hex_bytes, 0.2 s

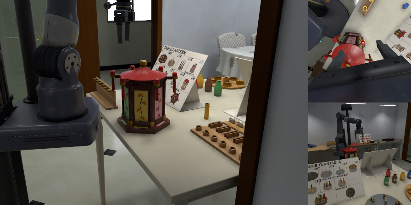R -128 134 1215, -1 100 1, 20 -1 98, 91. Base. Camera 483, 0 33 94, 100 -1 0

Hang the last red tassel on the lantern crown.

9907B46FC7FA7F57FD028800800800
